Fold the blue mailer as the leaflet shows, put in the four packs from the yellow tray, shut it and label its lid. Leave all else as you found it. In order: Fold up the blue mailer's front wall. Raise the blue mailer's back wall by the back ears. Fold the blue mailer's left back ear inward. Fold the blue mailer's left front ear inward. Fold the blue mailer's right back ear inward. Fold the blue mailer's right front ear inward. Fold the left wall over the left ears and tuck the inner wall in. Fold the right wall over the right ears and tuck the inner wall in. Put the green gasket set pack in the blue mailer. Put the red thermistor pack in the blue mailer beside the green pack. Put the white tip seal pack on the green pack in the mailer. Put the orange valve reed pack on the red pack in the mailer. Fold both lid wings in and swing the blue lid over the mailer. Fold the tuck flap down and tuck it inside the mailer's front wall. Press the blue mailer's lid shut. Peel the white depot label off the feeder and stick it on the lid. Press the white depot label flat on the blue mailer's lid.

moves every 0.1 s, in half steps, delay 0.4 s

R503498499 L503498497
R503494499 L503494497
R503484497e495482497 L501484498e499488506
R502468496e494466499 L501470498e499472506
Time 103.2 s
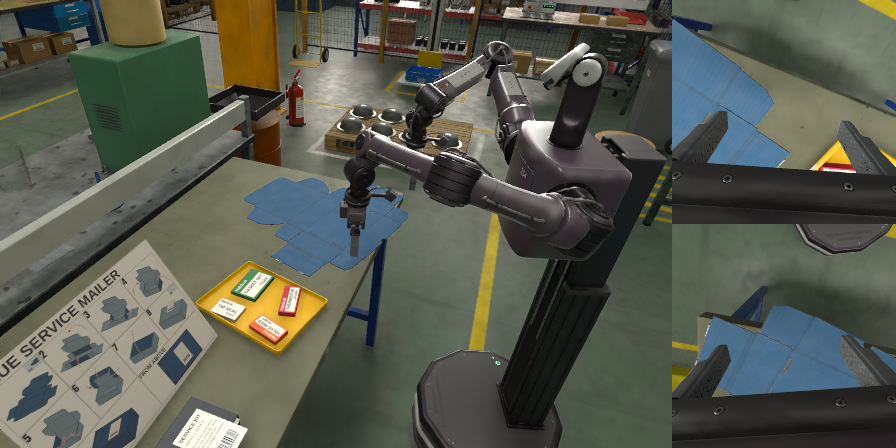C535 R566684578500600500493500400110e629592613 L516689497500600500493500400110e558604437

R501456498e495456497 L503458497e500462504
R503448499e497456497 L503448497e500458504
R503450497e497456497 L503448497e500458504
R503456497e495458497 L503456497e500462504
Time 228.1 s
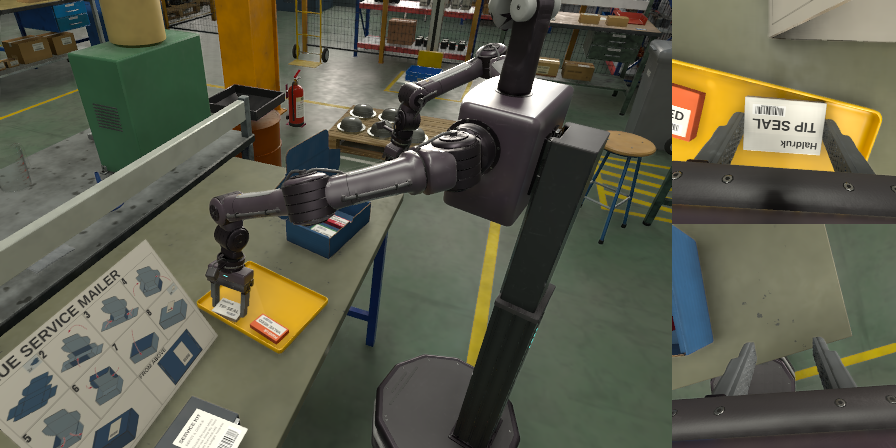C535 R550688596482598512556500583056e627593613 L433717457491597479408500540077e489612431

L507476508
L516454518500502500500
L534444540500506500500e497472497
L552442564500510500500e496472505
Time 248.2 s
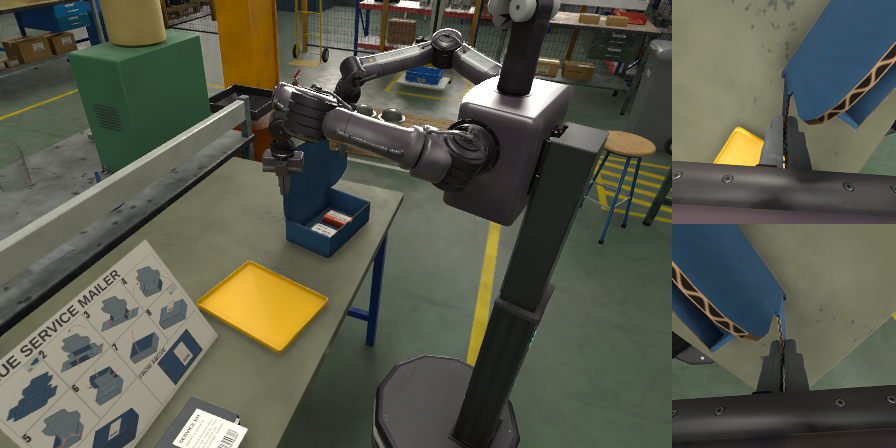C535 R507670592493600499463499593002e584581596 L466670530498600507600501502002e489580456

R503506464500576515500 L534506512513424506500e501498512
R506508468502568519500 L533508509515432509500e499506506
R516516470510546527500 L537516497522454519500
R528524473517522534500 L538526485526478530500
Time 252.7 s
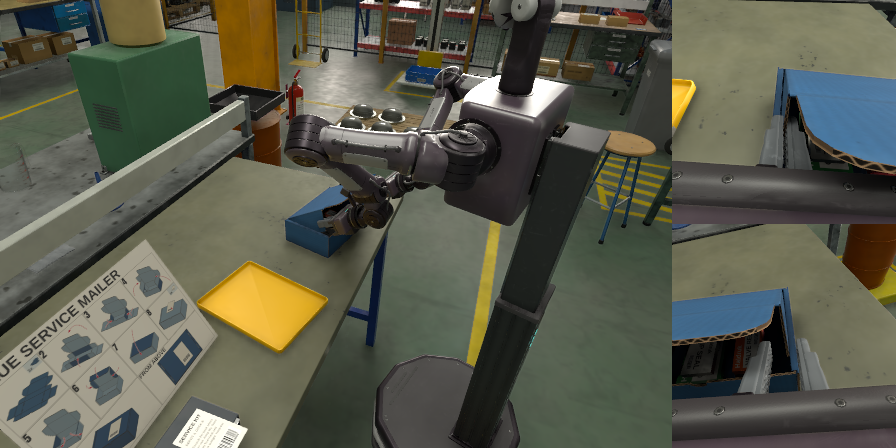C535 R531687566429551548556502583024e596610605 L491692524428550547554499584002e488597463

R529432529473498459500e547430513
R521418507476498462510e521420499
R514414489478500466500e500404487
R498428462485502475515e462396469
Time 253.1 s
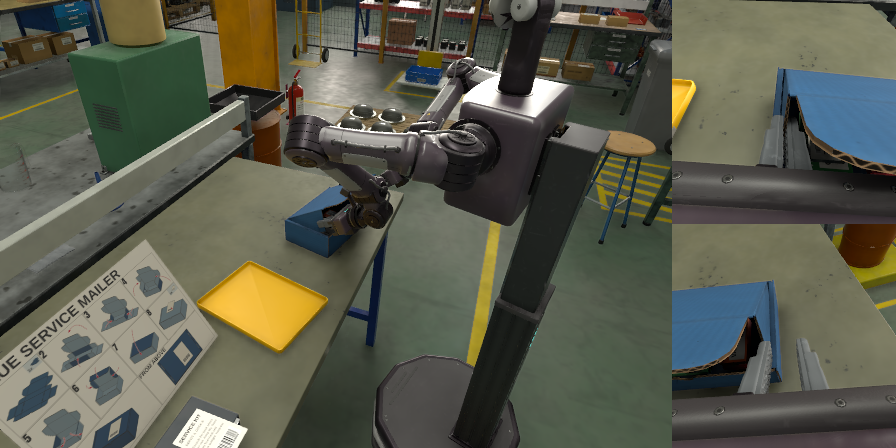C535 R535682575441570539555500583024e612599611 L491692524428550547554499584002e488597463

R477452425e421400448
R462478401502500501510e392414428
R459494393508500510500e381430409
R459502393512500517507e380444389 L501498498
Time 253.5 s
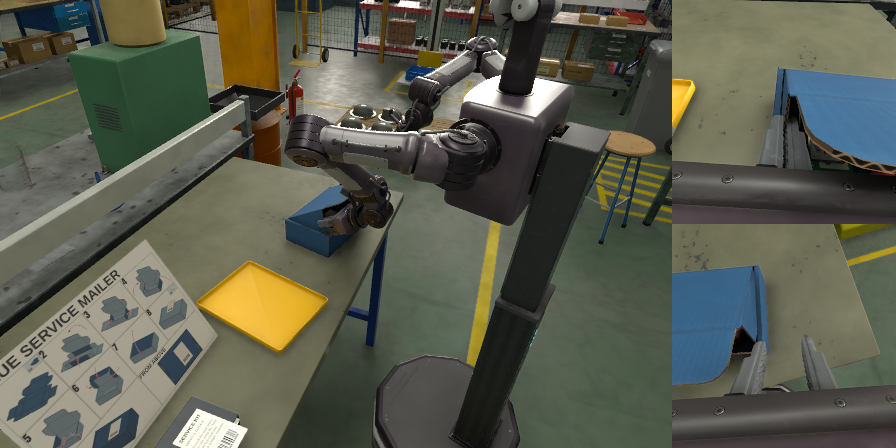C535 R539664576461589525554500584042e612579609 L491692524428550547554499584002e487597462

R465510395514500522500e382462370
R469518419513500519500e408484385
R471526458508500512500e447496420
R476524489e476500460 L504498502500500500522
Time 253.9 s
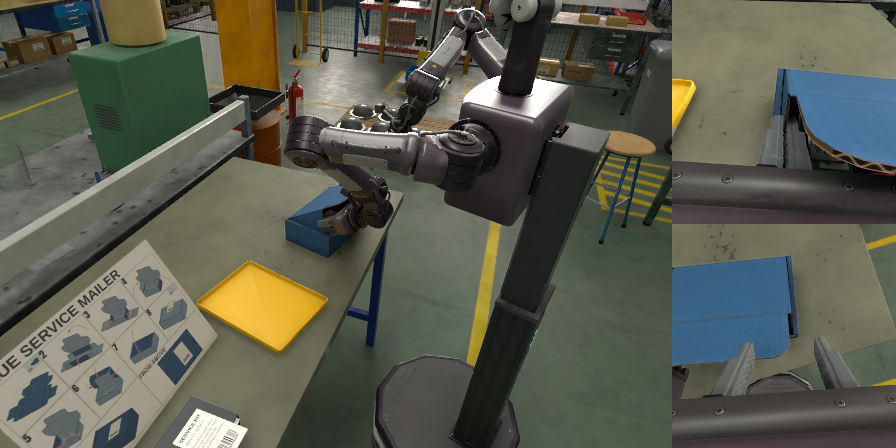C535 R531660555459587527555500584065e587563588 L491692524428550547554499584002e487597462

R489516506501498503500e491504491
R499516506e494508499
R508520497
R507516494 L510496498
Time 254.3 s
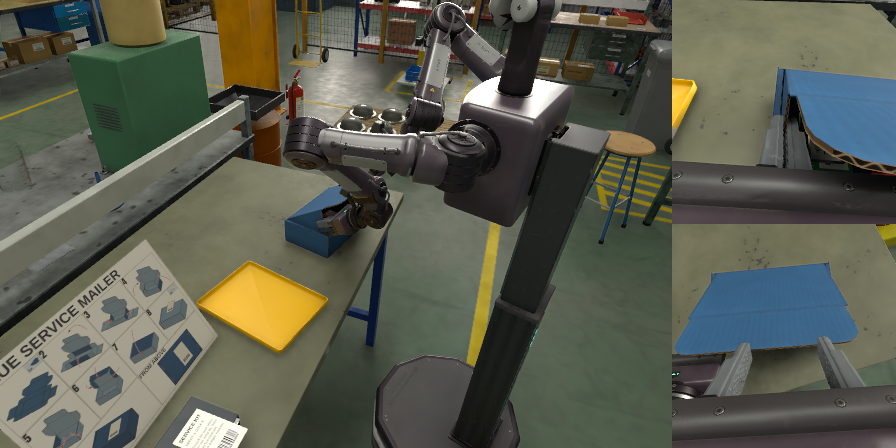C535 R523665541450579534555499583066e573560569 L491692523428550547554499584002e487598462

L514492493
R503502499 L522486486
L534476478
L537476477
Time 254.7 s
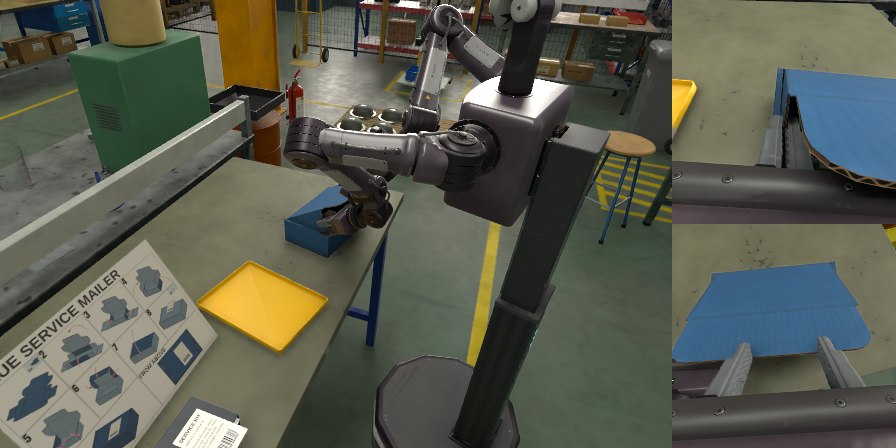C535 R523669541449579534554500584065e571562568 L491692524428550547554499584018e487598461

L527482484
L511484485497500497500
L491486481492500488500
L475484469484502477500e504448429
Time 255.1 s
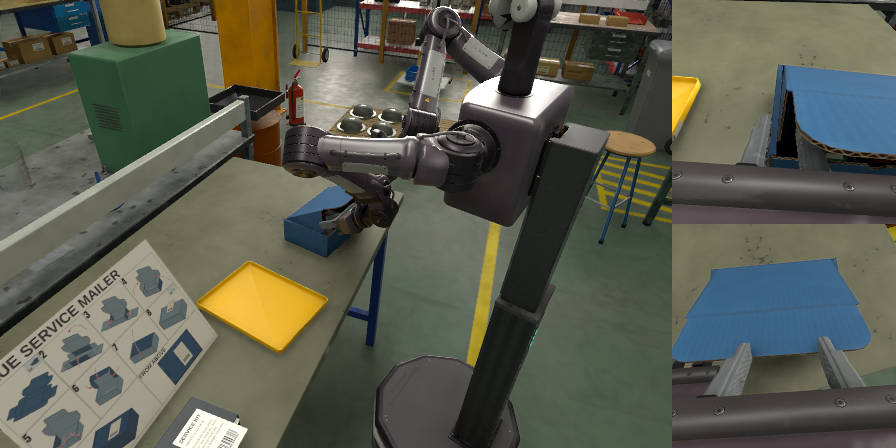C535 R523669541448579534554500584066e571562568 L497688520428551547554499584024e486602453

L462478458476502467500e516452386
L453478467475502460497e527478371
L445488494480504458496e525496412
L440496521484506457500e513490468
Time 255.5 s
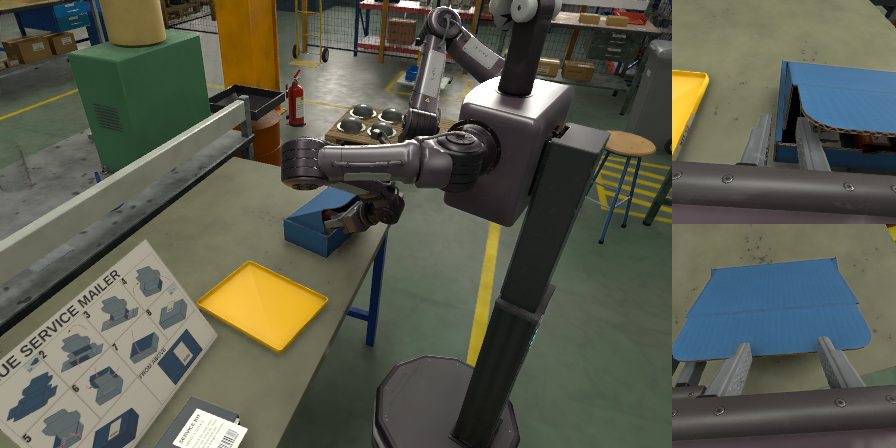C535 R523669541449579534554500584066e571562568 L497685515432557545554499584024e486597441

L440498538487506457500
L441500546488508455497
L442502544488508455500
L450504552491506458497
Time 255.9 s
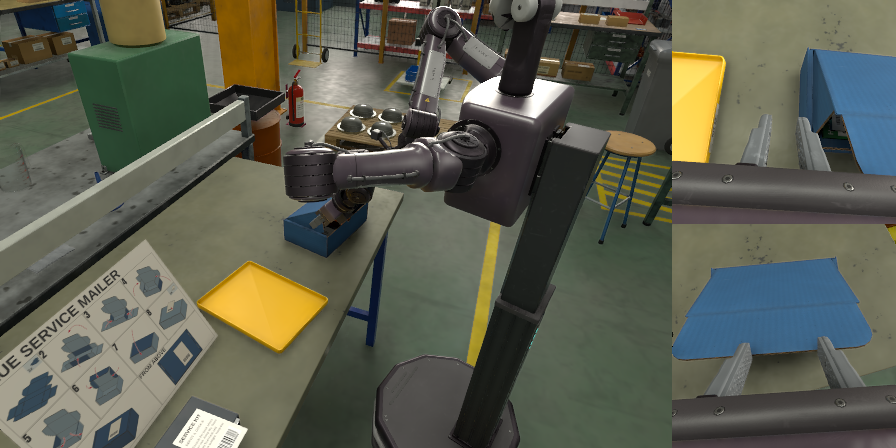C535 R523669541449579534554499584065e571562568 L485682511454582535556496583020e491594422

L463510566494504462500
L476516586494504466497
L490524603496502471500
L500530610496500476497
